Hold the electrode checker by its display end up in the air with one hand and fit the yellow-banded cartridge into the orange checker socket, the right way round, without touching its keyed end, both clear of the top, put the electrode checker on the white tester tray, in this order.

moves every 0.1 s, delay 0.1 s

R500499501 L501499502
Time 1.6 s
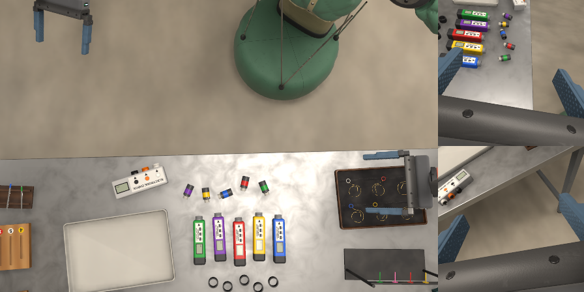C583 R404719344478556420404501528110e407767485 L586709258413549499504508600110e732744307

R500496501 L500496502
R500489501e500492497 L500489502e501485499
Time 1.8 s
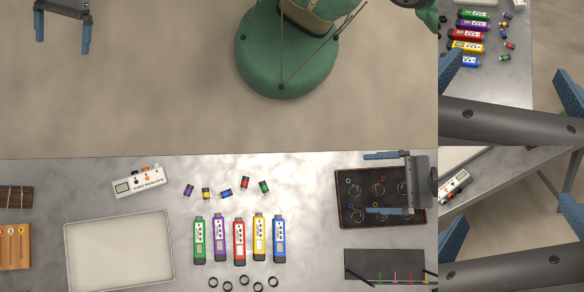C583 R404719344478556420404501528110e407767485 L586709258413549499504508600110e732744307

R500481502e500483498 L500480501e500476499
R500474502e500478497 L501474502e501471499
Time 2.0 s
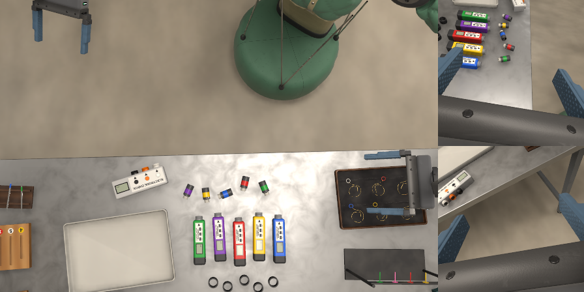C583 R404716344478556420404502528110e407765485 L586706258413549499504508600110e732742307

R501473502e499479495 L501473502e501469498
R500474501e499479494 L500474502e501469498
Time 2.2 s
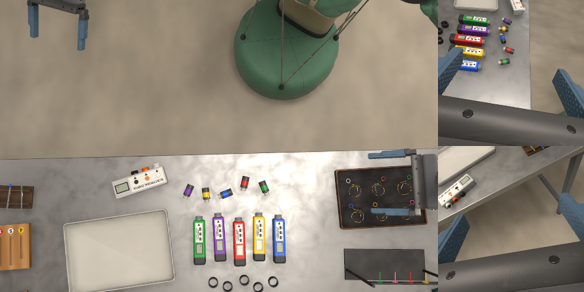C583 R404711344478556420404501528110e407760485 L586701258413549499504508600110e732738307

R500480501e501482497 L500480501e500475499
R500488501e502487500 L500487501e500484500
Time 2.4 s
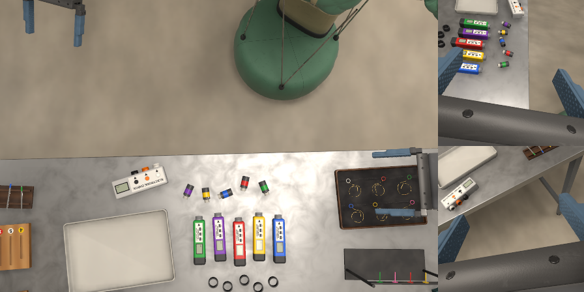C583 R404706344478556420404501528110e406755484 L586696258413549499504508600110e732732307

Le501491500
L501499502
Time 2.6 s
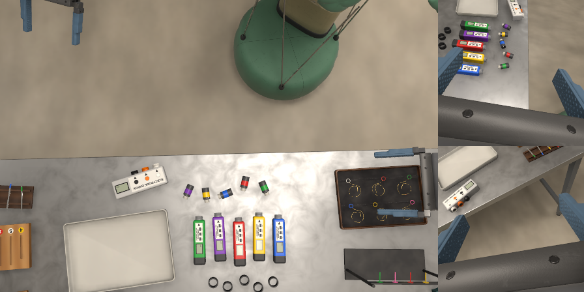C583 R404704344478556420404501528110e407752485 L586694258413549499504508600110e732729307

hold
hold
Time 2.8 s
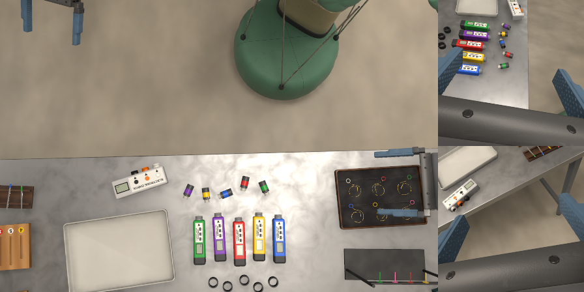C583 R404704344478556420404501528110e407752485 L586694258413549499504508600110e732729307

R500499502500500500460 L499499502500500500480
R502500500500500500460 L496500502500500501500
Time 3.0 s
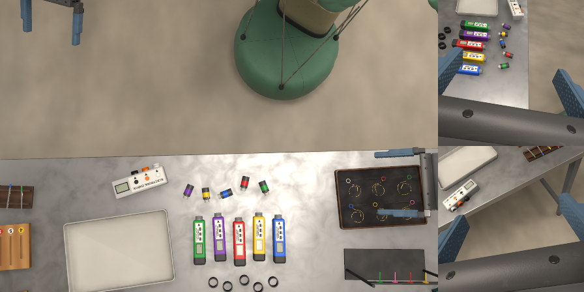C583 R404704344478556420404501528110e407752485 L586694258413549499504508600110e732729307

R504501498500499500460 L491502502
R507503494500499500462 L482505502501500503500
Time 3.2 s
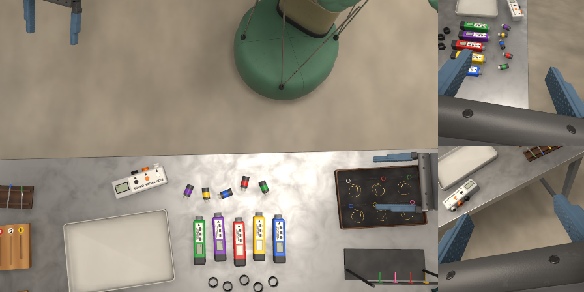C583 R404704343478556420404501528087e407752485 L585694258412548499504508600090e732729307

R510505492500499500500 L473508502502500504500
R511506491501499500500 L471510502502500505500e498474491
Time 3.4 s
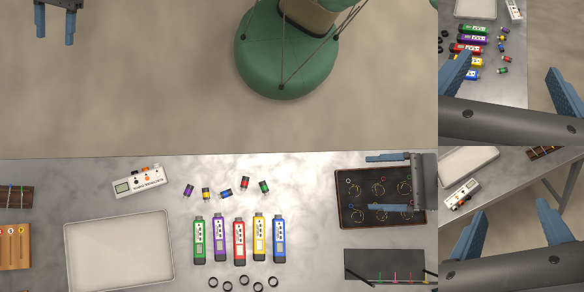C583 R406705342478556420404501527060e407753483 L580696258411546500504507600090e732726306

R511506491501499500500 L473509502502500504500e489496486
R511506491501498500500 L474509502502500504500e480519482
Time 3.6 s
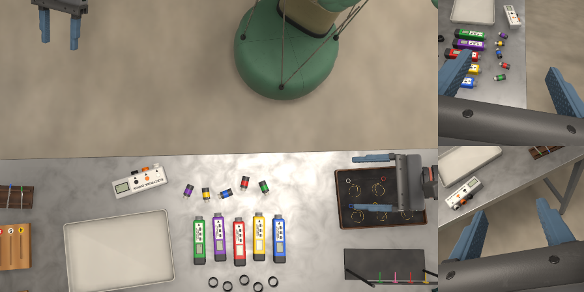C583 R408707339479557421404501526060e407753481 L574698258410544501503505600090e731720305

R513508489 L469511501502500505500e468539477
R516509486501498500500 L459515501502500506500e460547474
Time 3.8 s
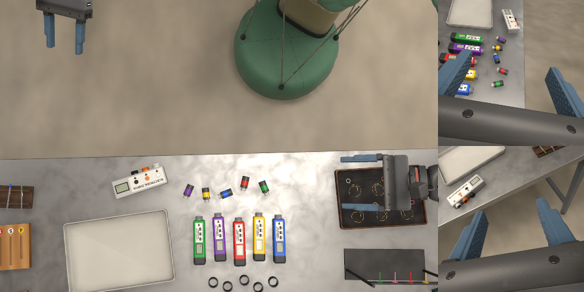C583 R410709337480558421403501525060e407755479 L568701258409541502503504600090e728723301

R520511483501498500500 L450518502503500505500e450549470
R521512482501497500500 L447519502503500504500
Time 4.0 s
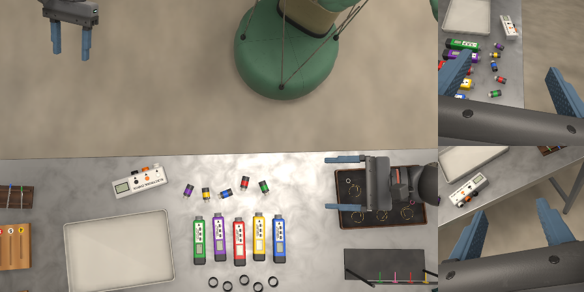C583 R414711334481558421403501524060e407756475 L559705258407537502503502600090e721732297

R521512483501497500500 L448519502503500503500
R521512483501497500500 L449519503502499503500
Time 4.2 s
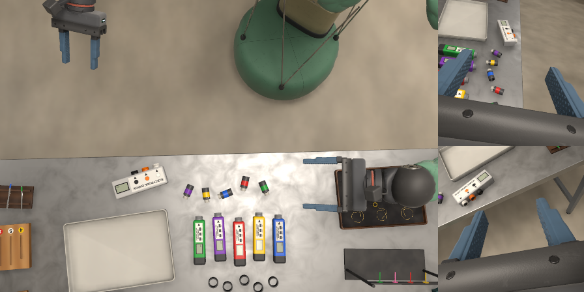C583 R419714329483559421402500522060e408758471 L547709258406535504504500600090e711741291

R521511484501497500500 L450518502502499502500
R521512483501497500500 L449520502502499500500
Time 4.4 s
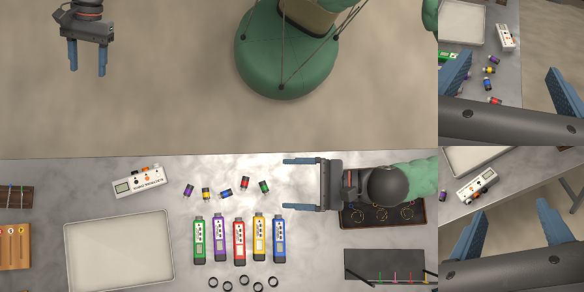C583 R423717325484560421402500520060e408760467 L537713258406533504503498600090e701748287

R520512482501498500500 L449520501502498499500
R521512482501498500500 L449521501502497498500
